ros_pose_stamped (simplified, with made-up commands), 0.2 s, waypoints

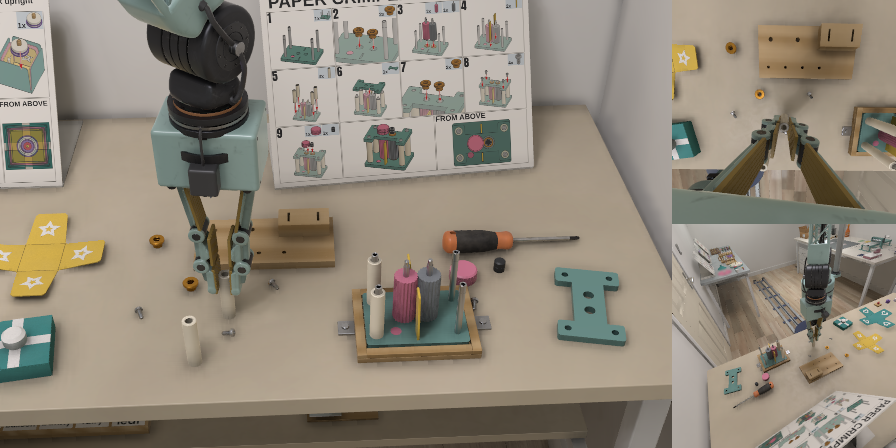R 556 -405 76, 0 1 -100, -13 -99 -1, 16. Base. Camera -322 -510 869, 77 -3 -63, -5 -100 0
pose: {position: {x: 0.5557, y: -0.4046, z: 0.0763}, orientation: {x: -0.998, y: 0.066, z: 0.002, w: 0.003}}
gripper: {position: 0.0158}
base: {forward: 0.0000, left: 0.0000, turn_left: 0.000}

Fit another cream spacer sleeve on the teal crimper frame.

pose: {position: {x: 0.5558, y: -0.4068, z: 0.0953}, orientation: {x: -0.998, y: 0.066, z: 0.002, w: 0.003}}
gripper: {position: 0.0091}
base: {forward: -0.0002, left: 0.0000, turn_left: 0.000}
